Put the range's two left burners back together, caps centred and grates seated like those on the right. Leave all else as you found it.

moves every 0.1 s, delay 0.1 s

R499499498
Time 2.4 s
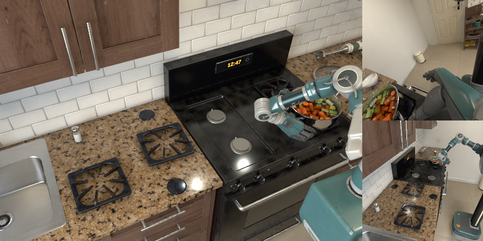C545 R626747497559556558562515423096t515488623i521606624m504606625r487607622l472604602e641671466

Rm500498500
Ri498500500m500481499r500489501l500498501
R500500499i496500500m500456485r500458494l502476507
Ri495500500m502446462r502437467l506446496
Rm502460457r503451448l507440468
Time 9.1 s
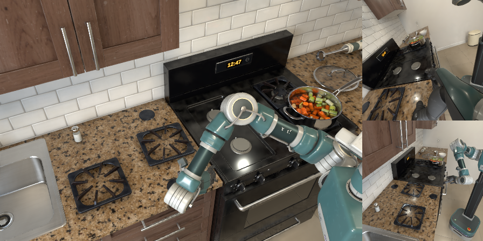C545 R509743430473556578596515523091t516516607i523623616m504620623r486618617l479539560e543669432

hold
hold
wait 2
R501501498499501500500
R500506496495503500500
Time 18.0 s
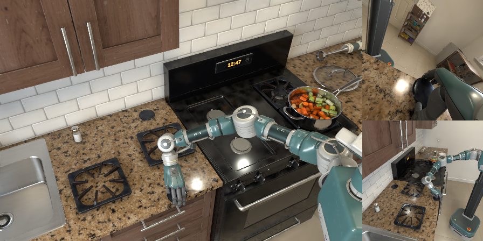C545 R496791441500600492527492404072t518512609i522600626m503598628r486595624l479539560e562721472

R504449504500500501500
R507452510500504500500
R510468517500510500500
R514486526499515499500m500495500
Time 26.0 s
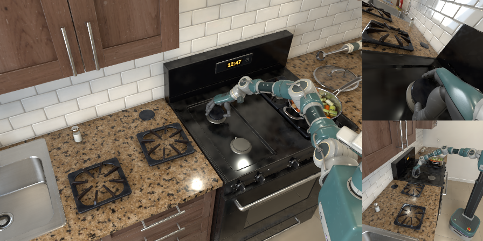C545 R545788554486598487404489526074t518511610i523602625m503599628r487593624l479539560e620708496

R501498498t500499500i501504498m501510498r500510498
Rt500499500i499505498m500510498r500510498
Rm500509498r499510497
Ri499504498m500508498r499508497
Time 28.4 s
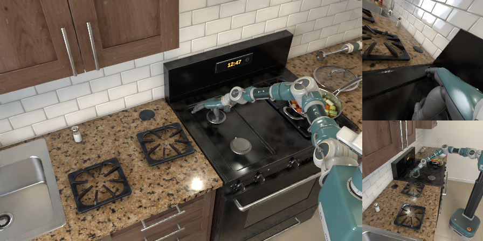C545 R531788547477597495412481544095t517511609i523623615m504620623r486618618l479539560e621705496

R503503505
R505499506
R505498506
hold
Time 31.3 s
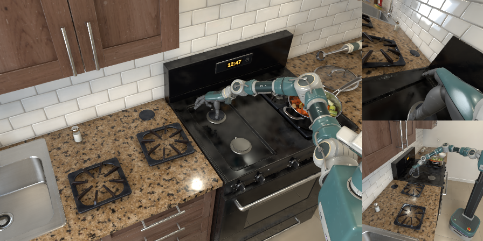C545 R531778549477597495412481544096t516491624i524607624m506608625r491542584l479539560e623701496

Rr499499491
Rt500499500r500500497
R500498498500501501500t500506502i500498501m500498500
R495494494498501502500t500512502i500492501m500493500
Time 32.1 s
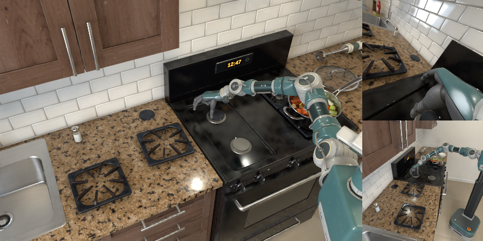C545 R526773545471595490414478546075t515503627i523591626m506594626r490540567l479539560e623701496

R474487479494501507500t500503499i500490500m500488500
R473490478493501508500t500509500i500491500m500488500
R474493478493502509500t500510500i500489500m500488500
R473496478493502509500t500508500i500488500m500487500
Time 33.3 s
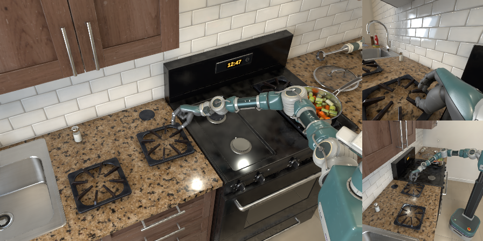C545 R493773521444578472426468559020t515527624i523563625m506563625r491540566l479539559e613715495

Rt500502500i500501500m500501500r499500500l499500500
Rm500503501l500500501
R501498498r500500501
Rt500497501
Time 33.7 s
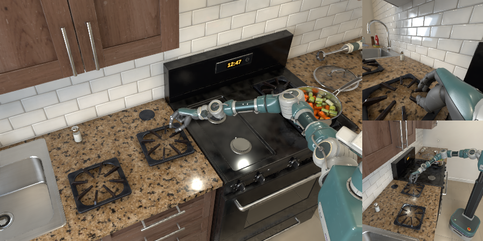C545 R492775519443578472426467559017t515531624i523563625m506564625r490540566l479539560e611718494

R500502498500499500500
R501511497500498500500
R503520496500498500500
R503524496
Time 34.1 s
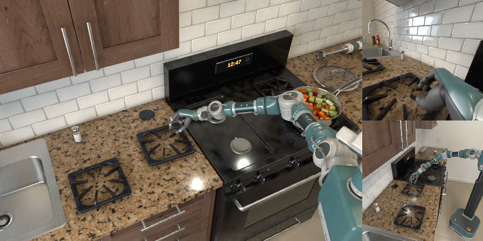C545 R492778519444578471425467557020t515529625i523564625m506564625r490540566l479539560e610720493

R502521498
R501515498
R501509499
hold
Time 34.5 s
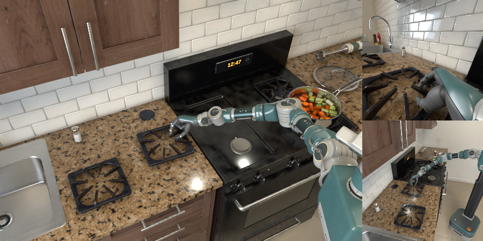C545 R492786518444577470425467557020t515529625i523564625m506564625r490540566l479539560e610728491

hold
hold
Rt499505500i500496500m500495500
R500501498t499506500i500495500
R500502498t500506500i500495500m500494500
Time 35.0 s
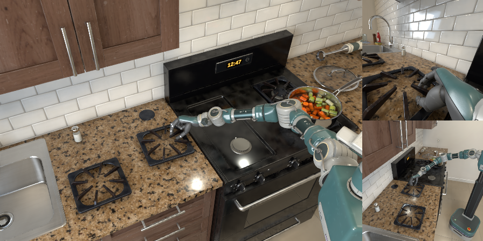C545 R492787519444578471425467557015t515532625i523562625m506562626r490540566l479539560e609729491

Rt500505500i500499500m500494500
R501502497500499500500t500505500m500494500
R501503497t500505500i500501500m500494500
Rt500505500m500495500
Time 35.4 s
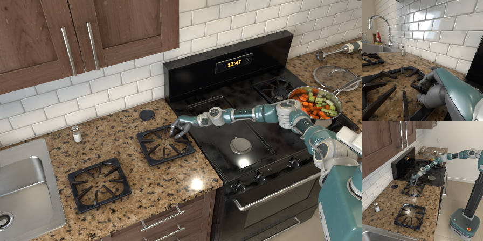C545 R492787519444578471424467557004t515538625i524561626m506554626r490540565l479539560e609729491

R500503497t501508497i499494498m500497498l500500499
Rt503523489i498486495m499491493r500500498l500500497
Rt505535479i497479492m498485489r500500497
Rt505537477i496479491m498485490r500500497l501500497
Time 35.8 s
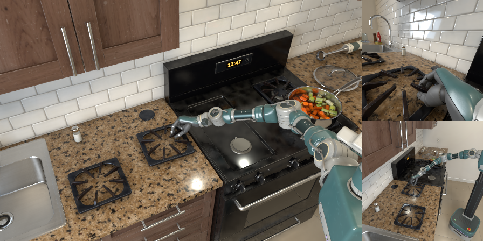C545 R493788519444578471424467556000t516543624i524559625m506549623r490541563l479539558e609729491

R500499496i495479490m499487492r500501498l501501498
R500492496498500501500i497480490m499490494r500501498l501501498
R499484497497501502500t502534479m499491495l500500498
R500474499496501504500i503481492m500492496r499500498l500500498
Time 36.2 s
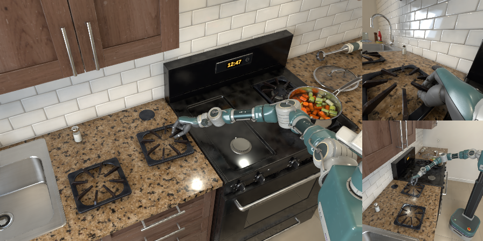C545 R493788518446578470423468556000t518545622i518556624m505544620r490544559l479540555e609729491

R501465499496501505500
R502462500495501505500t500534479m500493496r500500498l500501498
R502462500495500504500
R501468500495500504500t499535478i497480490m500496497l500501498
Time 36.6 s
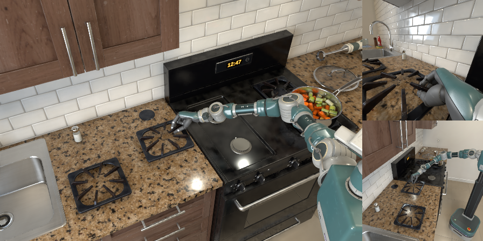C545 R492778518443575468425468558000t519544623i523557625m505542620r490544557l479541553e612723493

R500476499496500504500
R500487498
R501492499t498535478i494483492m500498499
Ri493487493m500499499
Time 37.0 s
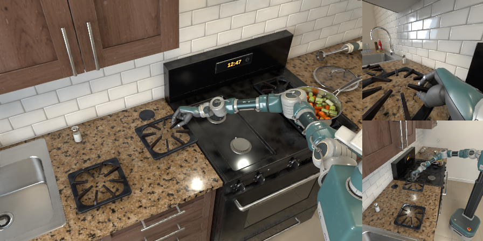C545 R492771518441573466426468559000t517542623i527554624m505541620r490545557l478542551e613719494

R501495499
R501495498497500502500t500537478i494485493m500499500
Ri497483491
R501494498497500503500
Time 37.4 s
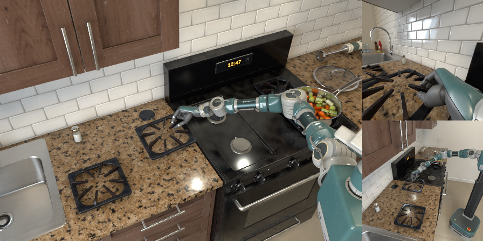C545 R492771519441573465426468559000t517542623i521555624m506542621r490544556l478542551e613719494

R501495499497500503500
Rt500538477i502483492m500501499r500499500
hold
B498503496
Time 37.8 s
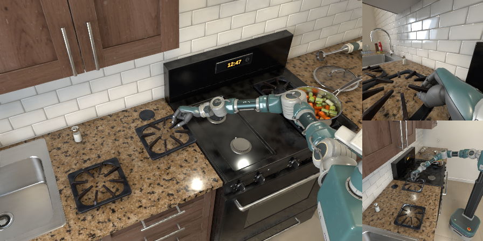C545 R492771519440572465426468559000t516542624i518554624m505541621r490544556l478542551e614720494

Rt499538477 B491512484
B481526468
B472539452
B467548443
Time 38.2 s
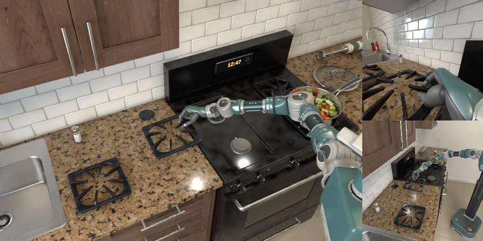C545 R503772520439572468429468563000t516542624i517554624m505542621r490544556l478541551e621719490

Rt498538476i502482491m500501500 B466550439
B468547444
R497498500497500502500 B473537455
Rt497538476i499485492 B482525470
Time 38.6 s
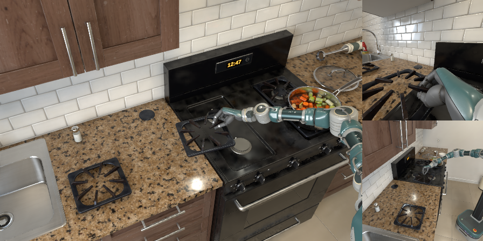C545 R543770516434572479441467573000t516542624i521554624m505542621r490544556l478542551e652719469

Ri499487493m499493494 B492510487
R499497502
hold
Ri497488495
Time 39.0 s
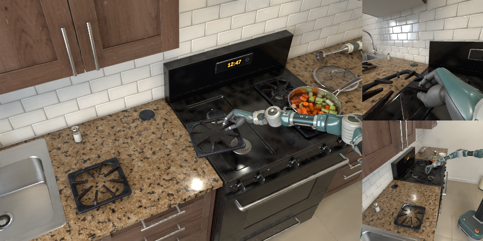C545 R550771516433572480443468576000t516541624i524554624m505542620r490544556l478542551e661720461

hold
hold
Ri498486494
hold
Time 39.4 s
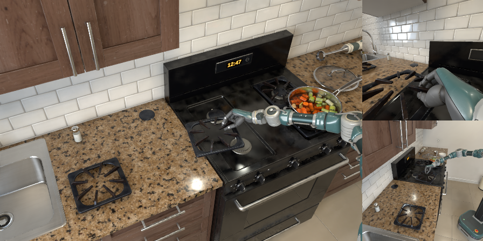C545 R550771516433572480443468576000t516541624i523555624m505542620r490544556l478542551e661719462

hold
Rt497539476i497488494m499493494
hold
R503495499498502502500
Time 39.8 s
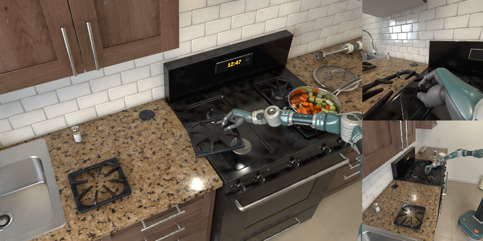C545 R550771516433572480443468576000t515541624i524555624m505542620r490544556l478542551e661720461

R504496502499507503500
R505496506499512503500
R504496509499517503500
R504495512499519503500
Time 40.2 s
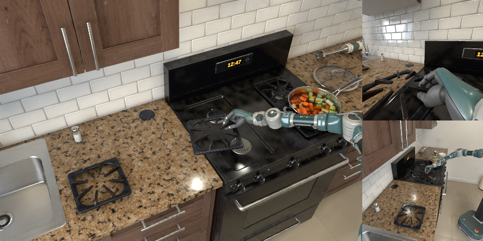C545 R552772518431571488452467582000t515541624i524555624m505542620r490544556l478542551e663719461

R504495512499520503500
R503495512499520503500
R502494512499521503500
R502495511499520503500
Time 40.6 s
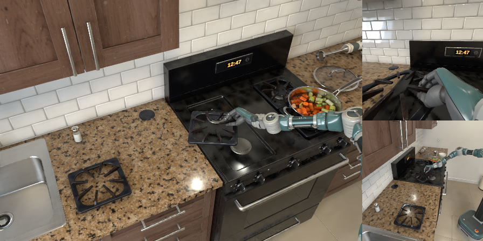C545 R553772524430571508477467591000t515541624i524555624m505542620r490544556l478542551e662714462

R503495511500520503500
R504495512500520504500
R504495511500520504500
R503495512501520504500
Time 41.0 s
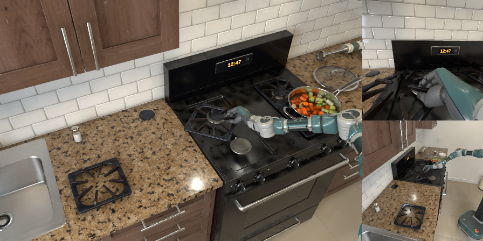C545 R555773530435571527503467594000t515541624i524555624m505542620r490544556l478542551e658717462

R503495512501520503500i497488495m499492493
R503495512501520503500
R503495511501520503500
R502495510502520504500e470517497
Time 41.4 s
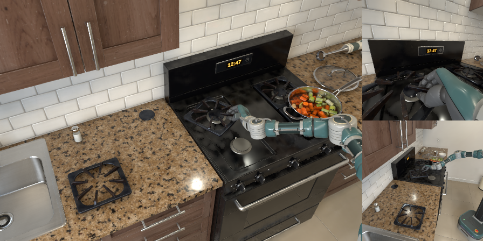C545 R556773536444571544529467590000t515541624i523555624m505542620r490544556l478542551e651723462

R502496509502520504500e467517496
R502497508502519503500e467515494
R502499507502518503500e466515492
R502505506502514503500e469514492
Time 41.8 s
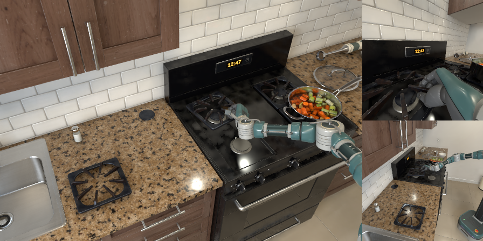C545 R557774542458570557552467579000t515541624i523555624m505542620r490544556l478542551e640729460

R502513505e476514493
R503515504e485511495
Re491506496
R503498498
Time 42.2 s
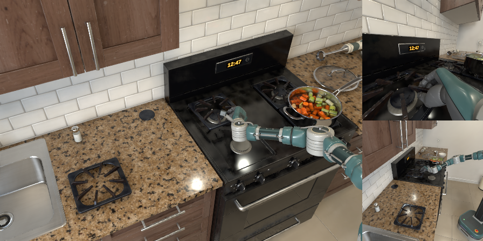C545 R557780545463570561560467573000t515541624i523555624m505542620r490544556l478542551e632733457

hold
R502495497503500503500
R501495498504501502500
hold
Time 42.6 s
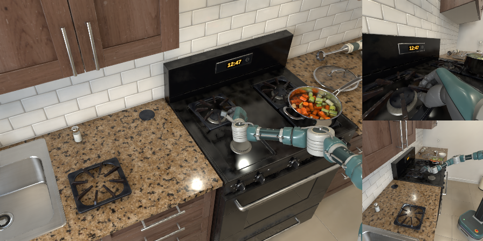C545 R558780545463569562560467573000t515541624i523555624m505542620r490544556l478542551e632733457

R501495497503500502500t496539476m499491492
hold
R502497498503500503500
R503506501505501504500
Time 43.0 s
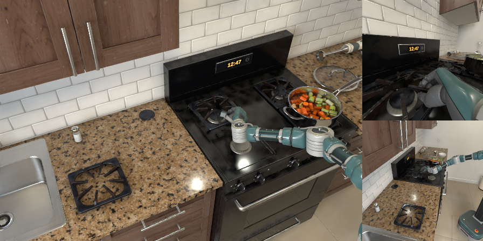C545 R558780545463569563560466573000t515541624i523555624m505542620r490544556l478542551e631734457

R503515503506503504500
R503518502
R502513499
R502506497
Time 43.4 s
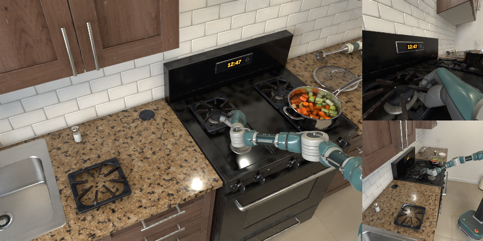C545 R558787547464566566562464570000t515541624i523555624m505542620r490544556l478542551e627737454

R503502497
R502499498
hold
R501497497503500502500i499489496
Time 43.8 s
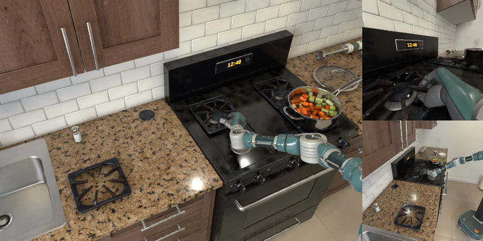C545 R558790547464566566562464570000t515541624i523555624m505542620r490544556l478542551e625739453

hold
hold
Ri497490496
R501499498501500500500t497521491i498495498m500495496
Rt501500500i500499500m500499500r500500501
